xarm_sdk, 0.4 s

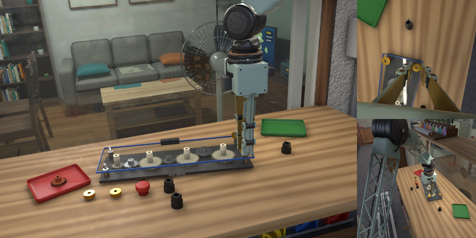R 557 440 72, 0 0 -100, -99 12 0, 26. Base. Camera -226 816 495, 91 -22 -36, -26 -96 -7
arm.set_servo_cartesian([557.3, 439.9, 72.2, -180.0, -0.2, -96.6])
arm.set_gripper_position(128)
base.move(0.0, 0.0, 0.0)

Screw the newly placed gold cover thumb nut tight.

arm.set_servo_cartesian([557.1, 440.1, 72.1, -180.0, -0.2, -123.0])
arm.set_gripper_position(177)
base.move(0.1, -0.2, 0.0)
